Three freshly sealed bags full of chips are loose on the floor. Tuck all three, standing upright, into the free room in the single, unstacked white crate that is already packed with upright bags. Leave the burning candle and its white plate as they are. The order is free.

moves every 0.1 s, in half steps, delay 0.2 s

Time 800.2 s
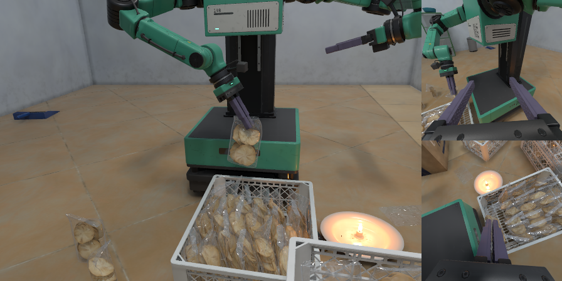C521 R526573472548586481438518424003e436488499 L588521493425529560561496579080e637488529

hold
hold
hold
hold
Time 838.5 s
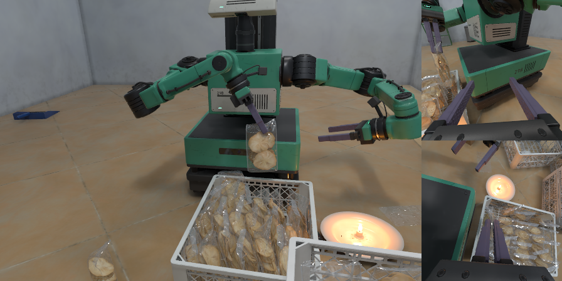C521 R538579475547586480487484402007e444554493 L588589493425529560561496579080e637555529

R494538486
R495536482
R496544488
R498552494
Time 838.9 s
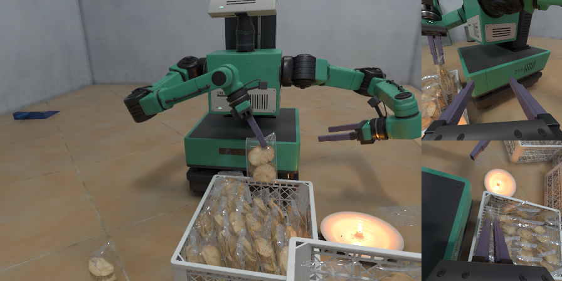C521 R537590473546586478485483403007e442559495 L588589493425529560561496579080e637555529

R500562500
R500572500
R500574500
R500570502
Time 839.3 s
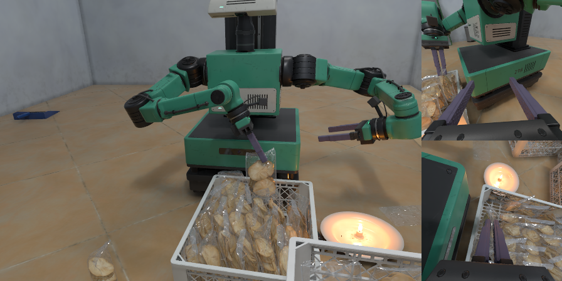C521 R537603471546586478485483403007e441564499 L588589493425529560561496579080e637555529

R498560502
R498550500
R498538500
R500526500
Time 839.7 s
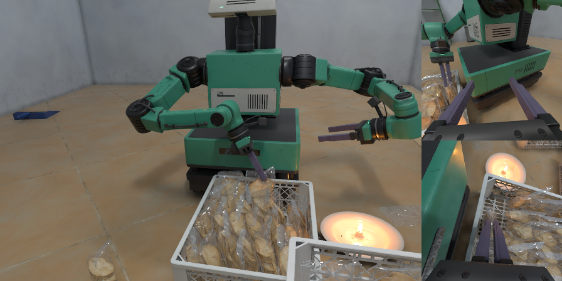C521 R537617471546586478486483403007e440569503 L588589493425529560561496579080e637555529

R500514500
hold
hold
hold
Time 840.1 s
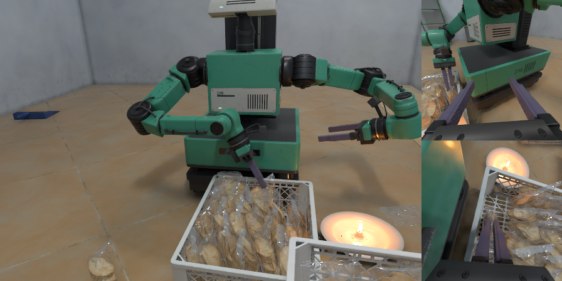C521 R537623471546586478486483403007e441572504 L588589493425529560561496579080e637555529

hold
hold
hold
hold
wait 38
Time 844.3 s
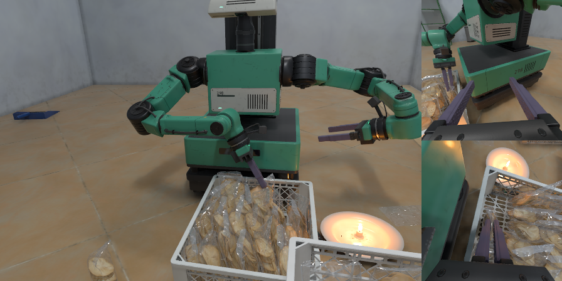C521 R537623471546586478485483403007e441572504 L588589493425529560561496579080e637555529

hold
hold
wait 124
R498500494500500500530
R496496488
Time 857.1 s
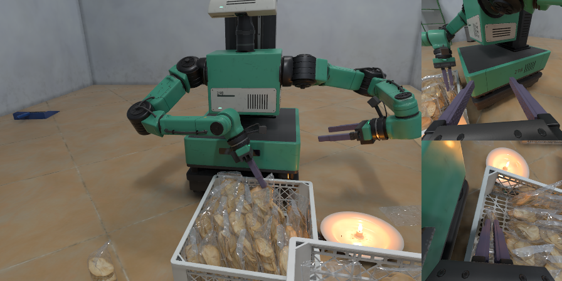C521 R537623471546586478485483403007e441572504 L588589493425529560561496579080e637555529

R494476490
R494454498
R492434502
R490420506500500500513
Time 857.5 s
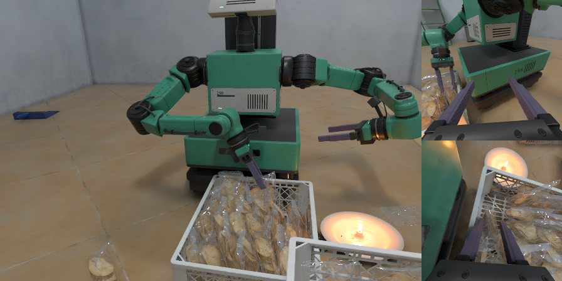C521 R537622470546586478485483403037e440571504 L588589493425529560561496579080e637555529

R481414519
R473416533500500500519
R467418545
R462422553500500500512
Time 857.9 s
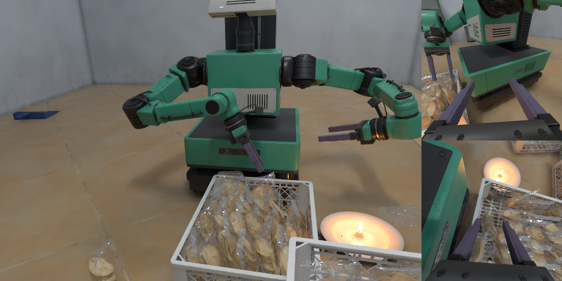C521 R534604471546586478485483403050e438565502 L588589493425529560561496579080e637555529

R466436549
R475452537
R485472520
R494490508
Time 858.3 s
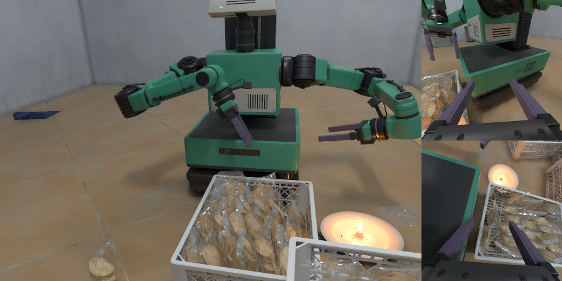C521 R526588481546586477485482403080e431557507 L588589493425529560561496579080e637555529

hold
hold
hold
hold
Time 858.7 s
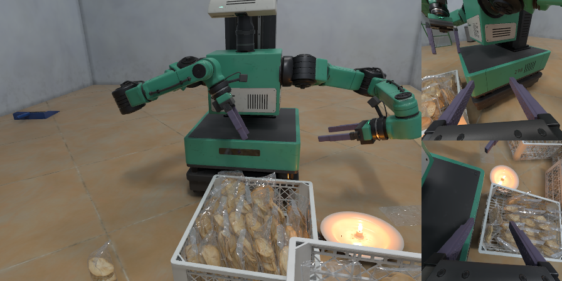C521 R524585484546586478485483403080e429555508 L588589493425529560561496579080e637555529

R500498496
R501498484502504498500
R499496466502508494500
R496494448504512492500e498496500
R490494428506516490500e500494498
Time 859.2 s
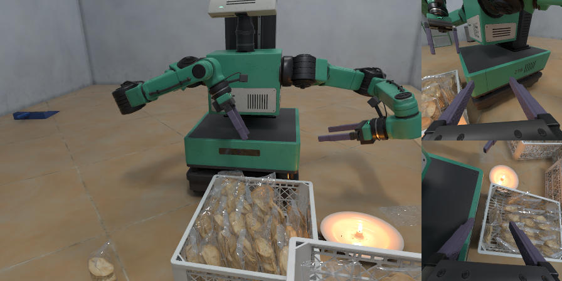C521 R524585483546586478485483403080e430556507 L588589493425529560561496579080e637555529

R485496407506522488500e500498498
R476498391506526486500e502502498
R460502379504530486500e500502500
R442508368505534484500e502506500
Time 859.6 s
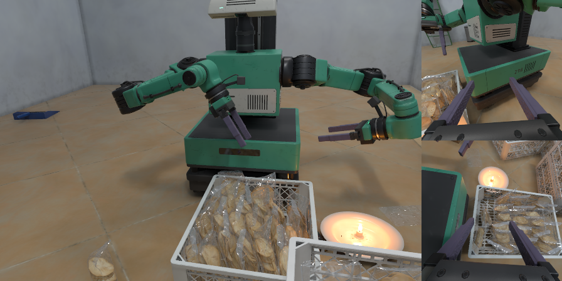C521 R523584467549584476471490405080e430555507 L588589493425529560561496579080e637556529

R424514361503538484500e502506500
R407520361500542486500e502506500
R386526364500544490500e502502498
R368534374498546492500e502504498
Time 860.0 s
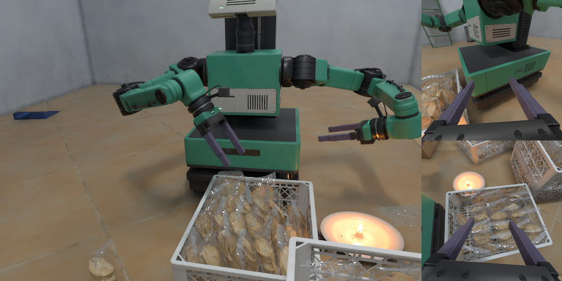C521 R513585443552580470452498412080e430556507 L588589493425529560561496579080e637556529

R356540389498546494500e502504498
R347544409496544498500e500504502
R344542427496542502500e500504502
R350542445498540502500e502504500
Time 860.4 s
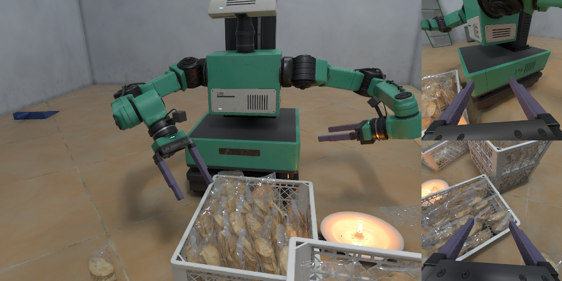C521 R484593412545577454424505435080e431557506 L588589493425529560561496579080e637556530

R361540463498536504500e500502500
R377534478498532506500
R394526487498526506500
R420520493498520506500
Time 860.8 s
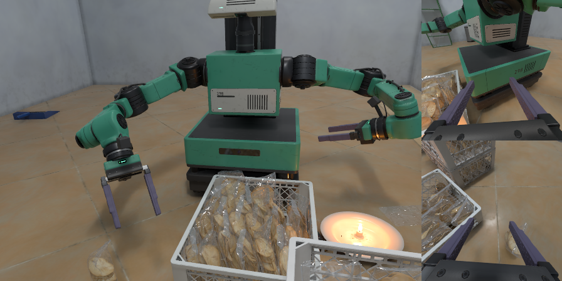C521 R452602399529576443409504459080e432558505 L588589493425529560561496579080e637556530

R448514498498514504500
R472506501
R490502500500502502500
hold
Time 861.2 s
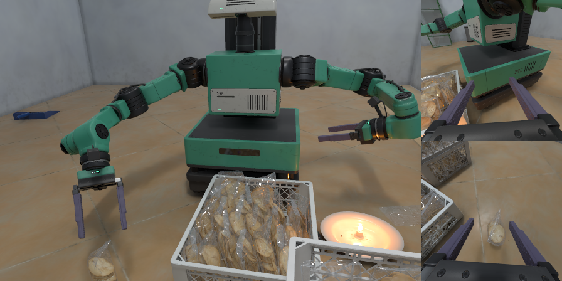C521 R435607397519577438404501472080e432558506 L588589493425529560561496579080e637556530

R502498500
hold
R500508498502500500500
R500528492506498502500
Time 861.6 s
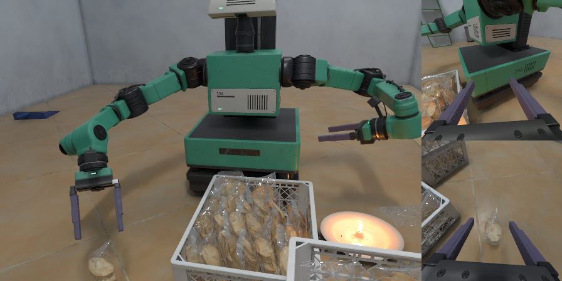C521 R433608397517577438404500474080e432558505 L588589493425529560561496579080e637556530

R502550488510496502500
R503564484510496502500
R502564486508498502500
R502548490
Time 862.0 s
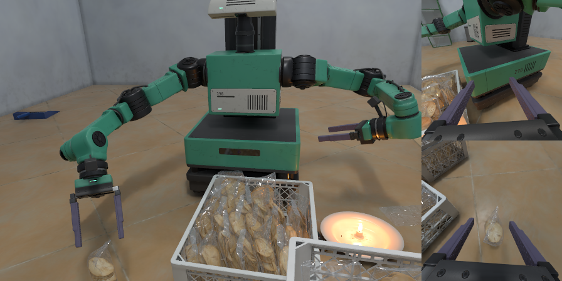C521 R433614395517579442404500472080e436559501 L588589493425529560561496579080e637556530

R502530492
R500514496500500502500
hold
hold
